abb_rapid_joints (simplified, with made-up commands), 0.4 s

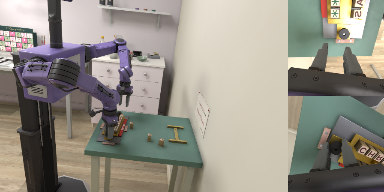R joints 111 29 50 118 75 66 -161, 393 -97 39, 0 0 -100, -70 71 0, 28. L joints 111 60 57 131 63 86 -48, 376 199 90, 0 0 -100, -100 3 0, 37. Torso joints 830. Base. Camera 730 -1012 666, -17 91 -38, 97 22 10
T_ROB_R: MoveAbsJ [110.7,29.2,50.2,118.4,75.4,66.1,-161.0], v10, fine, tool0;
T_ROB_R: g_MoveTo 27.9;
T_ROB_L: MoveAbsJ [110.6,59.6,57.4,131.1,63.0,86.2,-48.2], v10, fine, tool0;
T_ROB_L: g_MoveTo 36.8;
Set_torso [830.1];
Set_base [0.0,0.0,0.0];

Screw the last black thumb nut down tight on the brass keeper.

T_ROB_R: MoveAbsJ [110.1,29.7,50.9,118.4,74.8,67.0,-149.9], v10, fine, tool0;
T_ROB_R: g_MoveTo 0.0;
